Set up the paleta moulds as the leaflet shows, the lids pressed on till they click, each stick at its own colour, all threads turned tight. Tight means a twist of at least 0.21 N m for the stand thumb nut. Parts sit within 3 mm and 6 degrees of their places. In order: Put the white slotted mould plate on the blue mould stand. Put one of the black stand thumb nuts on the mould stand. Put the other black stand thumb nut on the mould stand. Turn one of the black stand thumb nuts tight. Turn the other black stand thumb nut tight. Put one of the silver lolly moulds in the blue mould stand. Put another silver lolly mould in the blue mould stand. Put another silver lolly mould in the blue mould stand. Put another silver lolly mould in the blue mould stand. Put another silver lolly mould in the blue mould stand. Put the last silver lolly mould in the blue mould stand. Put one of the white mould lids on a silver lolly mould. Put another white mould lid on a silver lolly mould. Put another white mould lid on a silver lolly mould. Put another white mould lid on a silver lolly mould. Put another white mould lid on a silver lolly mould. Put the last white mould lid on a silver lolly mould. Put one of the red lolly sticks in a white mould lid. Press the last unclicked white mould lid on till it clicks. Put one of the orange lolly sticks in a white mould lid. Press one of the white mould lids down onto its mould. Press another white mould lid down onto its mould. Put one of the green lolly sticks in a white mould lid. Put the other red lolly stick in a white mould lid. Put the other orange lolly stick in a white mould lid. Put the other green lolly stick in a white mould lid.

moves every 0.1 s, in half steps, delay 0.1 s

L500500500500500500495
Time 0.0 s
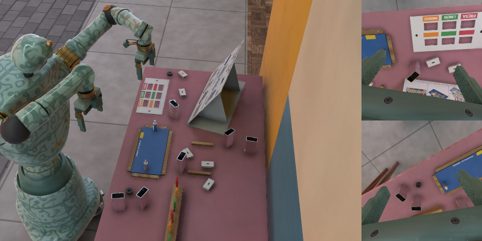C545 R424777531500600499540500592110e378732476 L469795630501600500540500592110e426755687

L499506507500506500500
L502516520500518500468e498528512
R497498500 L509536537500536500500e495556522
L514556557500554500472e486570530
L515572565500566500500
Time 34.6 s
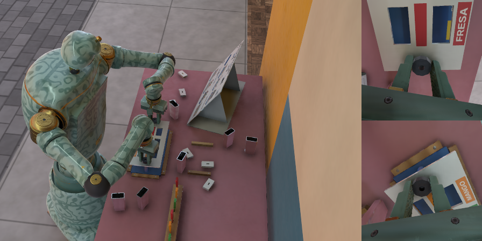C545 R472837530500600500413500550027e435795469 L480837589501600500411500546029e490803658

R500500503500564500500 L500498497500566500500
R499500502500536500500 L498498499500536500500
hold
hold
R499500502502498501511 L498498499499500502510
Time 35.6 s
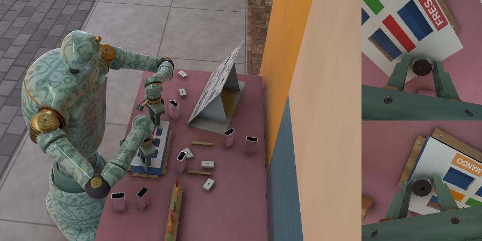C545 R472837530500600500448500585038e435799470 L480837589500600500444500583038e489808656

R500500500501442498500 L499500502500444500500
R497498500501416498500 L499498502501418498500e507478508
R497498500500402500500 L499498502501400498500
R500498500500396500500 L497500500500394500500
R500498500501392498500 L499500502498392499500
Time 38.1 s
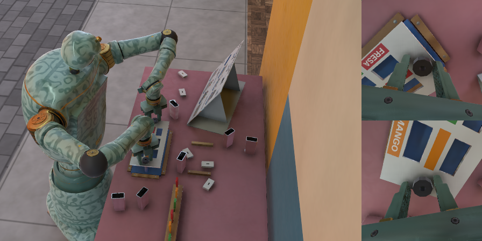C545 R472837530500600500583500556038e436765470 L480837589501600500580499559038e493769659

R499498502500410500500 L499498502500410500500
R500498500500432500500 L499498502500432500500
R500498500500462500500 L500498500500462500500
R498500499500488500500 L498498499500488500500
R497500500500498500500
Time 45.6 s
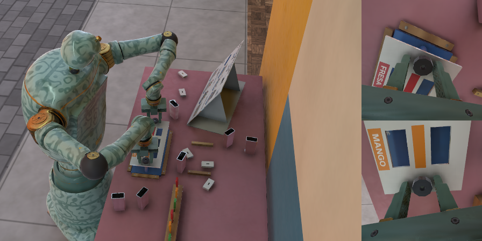C545 R472838530500600500599500515038e436767469 L480837589501600500599499516038e493772659

R500498500500392500500 L499500502500392500500
R500500500500396500500 L500500500500396500500e498482496
R499500502500410500500 L500498500500410500500
R500498500500430500500 L499498502500430500500
R500498500500462500500 L497498500501462498500
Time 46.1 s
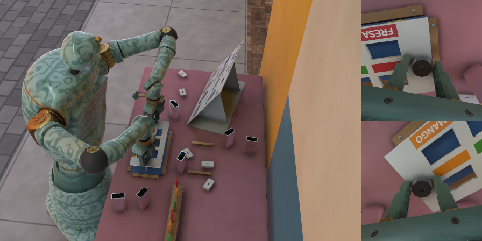C545 R472838530500600500542500591038e436763470 L480837589500600500540500591038e493765659

R497498500500488500500
hold
R500500500
R500500500500502500462 L500500500500500500462
hold
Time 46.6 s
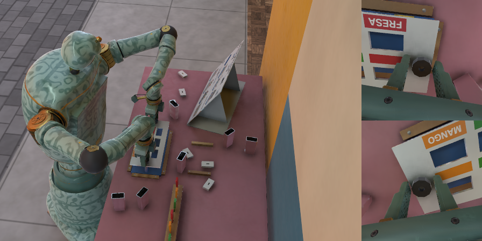C545 R472838530500600500525500597038e436762471 L480837589500600500525500597038e492763658

hold
hold
R499498502501504498500 L498498499499506502500
R499498502500528500500 L498498499499530502500
R499498502500556500500 L498498499499556502500
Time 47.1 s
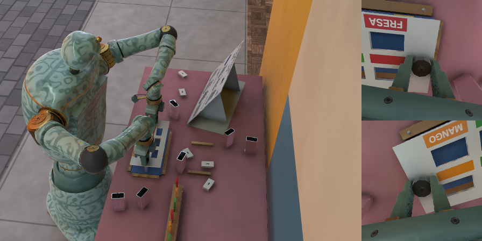C545 R472838530500600500527500596027e436762471 L480837589500600501526499597029e492764658

R499498502500582500500 L498498499499582502500
R499498502500600500500 L498498499497600500500
R500498500500606500500 L498498499497608500500
R498498499500606500500 L497498498499608502500
R498498499500606500500 L497498498499608502500
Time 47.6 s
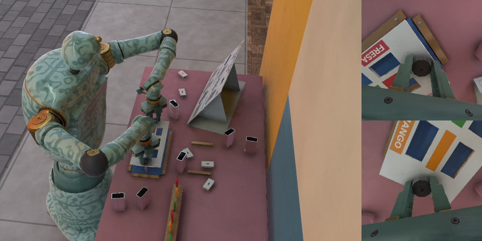C545 R472838530500600500588500548027e436766469 L480837590501600501587499549029e493769659

R497498500499608502500 L497498498498608503500
R497498500499608502500 L495498496499608504500
R497498500499606502500 L495498496500608503500
R496500499502606501500 L495498496499610502500
R496500499502606501500 L495498496499608502500e499538502
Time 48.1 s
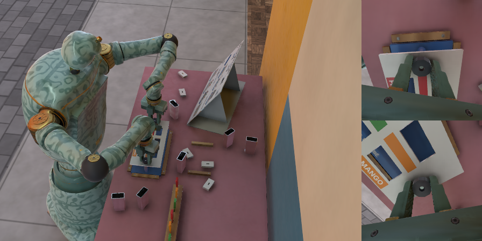C545 R472838530500600500586500449027e436771468 L480837590501600501587500451029e493776660

R497498500500608503500 L495498496499608502500
R497498500500608503500 L497500498500608503500
R497498500500608503500 L497498498500610503500
R497498500502608501500 L497498498500610503500
R497500500502608501500e498534499 L497498498499610502500
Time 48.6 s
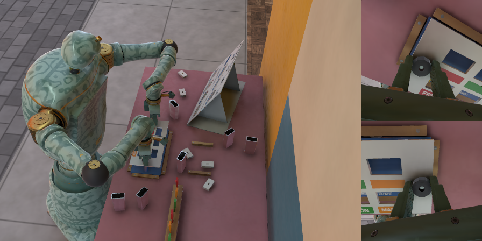C545 R472838530500600500500500400027e436777467 L480837589501600500502500400029e493785660

R499500502502606501500 L497498498499608502500
R499498502502608501500 L498498499499610502500
R499498502502608501500 L498498499499610502500
R499500502502606501500 L498498499499608502500e494536495
R499500502502606501500 L498498499499608502500
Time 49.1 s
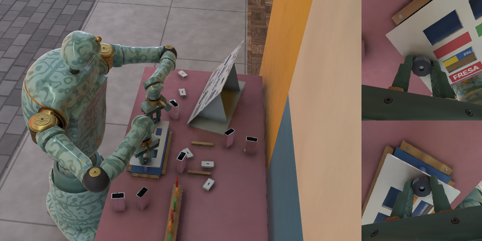C545 R472838530500600499414500450027e436785467 L480838589500600500414501448029e492793659

R499500502500608500500 L498498499499608502500
R499500502500608500500 L498498499500608500500
R499500502502608501500 L498498499500608500500e492536491
R499500502502604501500 L498498499500604503500
R499500502502590501500 L498498499500590503500
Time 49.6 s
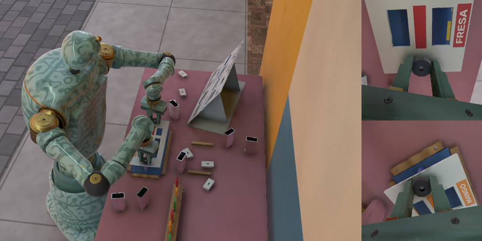C545 R472838530500600500412500548027e435794469 L480838589501600500412501547029e490803658

R500500503502568501500 L498498499500568500500
R502500501500538500500 L498498499500538500500
hold
R499500502
hold
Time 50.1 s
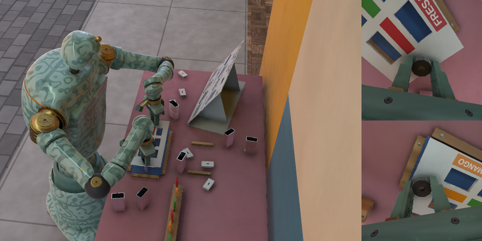C545 R472838530500600499449501586027e435798470 L480838589500600500448500585029e489807657

R499500502502498501511 L498498499500500500510
L498496499500500500509
hold
R499498502500500500500 L500500500
R499498502500496500500 L499500502500494500500
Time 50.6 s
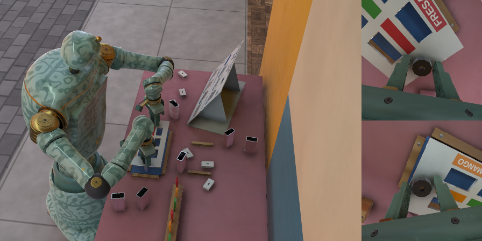C545 R472838530500600500449500586038e435798470 L480837589501600500448500586038e489807656

R500498500500474500500 L499500502500472500500
R498500499501446498500 L500500500500446500500e502490504
R498500499501422498500 L500498500500424500500
R500498500500408500500 L497498500500408500500
R499498502500402500500 L497500500500402500500
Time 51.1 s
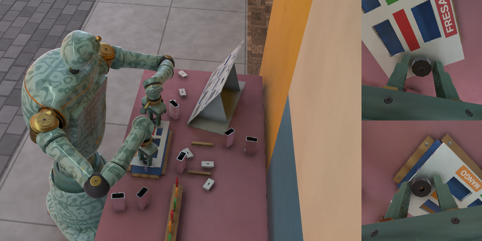C545 R472838530500600500421500561038e435795469 L480837589501600500420500560038e490804657

R499498502501402498500e501478496 L499498502500402500500e507474508
R498498499501402498500 L499498502500400500500
R498498499501400498500 L499498502500400500500
R499498502501400498500 L500498500498402499500
R499498502498400499500 L500500500498400499500
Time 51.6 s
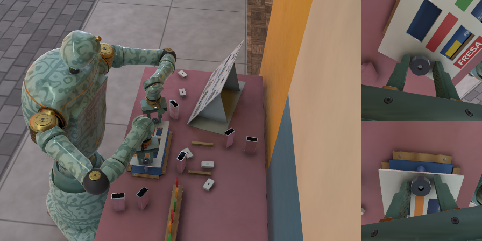C545 R472838530500600500404500471038e435788467 L480838589500600501405500470038e492795659

R499498502498400499500 L499500502500400500500
R499498502501402498500 L499498502500402500500e503474500
R500498500501400498500 L498498499501400498500
R500500500500402500500 L498498499500400500500
R500500500500400500500 L499498502500400500500
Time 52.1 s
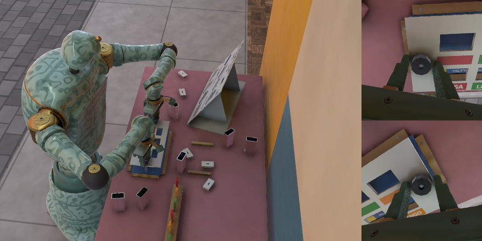C545 R472838530500600500469500405038e436780467 L480838589500600500470500404038e493787660

R500498500501400498500 L500498503500402500500
R497498500501402498500 L500498500500402500500e500480500
R497498500500400500500 L498498499501400498500
R500498500500402500500 L497500500501402498500
R500498500500402500500 L499500502500402500500
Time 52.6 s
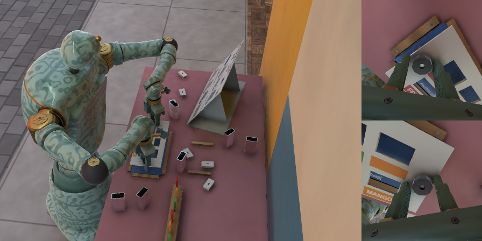C545 R472838530500600500561500421038e436773468 L480837589500600500562500421038e493780660

R500498500501400498500 L499498502500400500500
R499498502501400498500 L499498502500400500500
R497500500500400500500 L497498500500400500500
R500500500500404500500 L500498500500404500500
R500498500500416500500 L500500500500416500500
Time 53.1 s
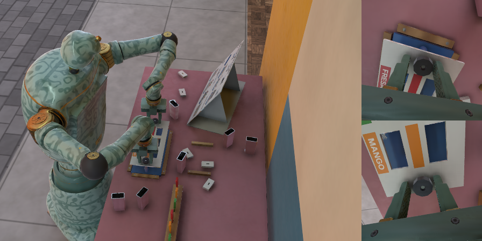C545 R472838530500600500600500504038e436768469 L480838589500600500600500505038e493773660

R499498502500436500500 L498500499500436500500
R497500500500464500500 L497498500500464500500
L499498502e500504500
R500498500
hold
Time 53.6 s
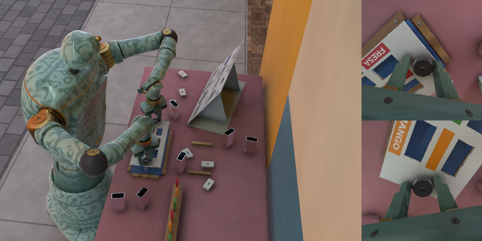C545 R472838530500600500586500551038e436765470 L480837589500600500585500552038e493769659

hold
R497498500500500500462 L498500499500500500462
hold
R498500499
hold
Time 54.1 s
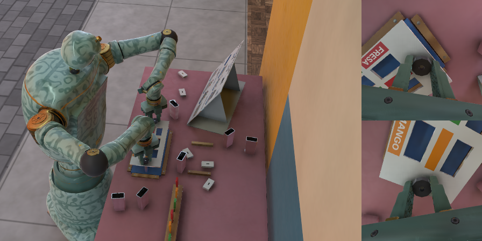C545 R472838530500600500586500551027e436765470 L480837589500600500585500552029e493770659

R498500499500504500500 L497500500500504500500
R498500499500526500500 L497500500500526500500
R498500499500552500500 L497500500500552500500
R498500499500576500500 L498500499500576500500
R498500499500592500500 L498500499500592500500
R498500499500598500500 L498500499499598502500
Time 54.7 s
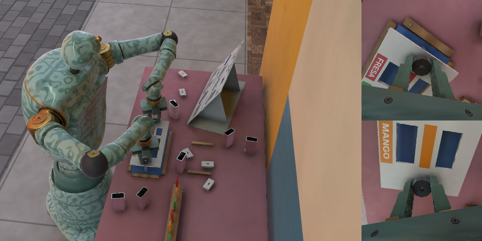C545 R472838530500600500599500517027e436767469 L480837589500600500598500518029e493772660

R498500499499600502500 L498500499499598502500
R497500498499602502500 L498500499499600502500
R496500499500600503500 L497500498500600500500
R496500499500600503500 L496498499502600501500
R496500499500600503500 L497498498500600503500e500532500
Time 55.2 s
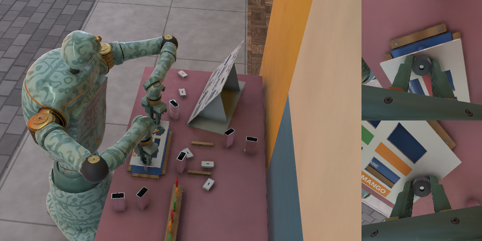C545 R472838530501600500571499430027e436772468 L480838589501600500572500431029e493779660

R496500499500598503500 L498500499499598502500
R497500500500598503500 L498500499499598502500
R497500500502598501500 L498498499500598500500
R497500500502598501500 L498498499500598500500
R497500500502598501500 L500498497500600500500
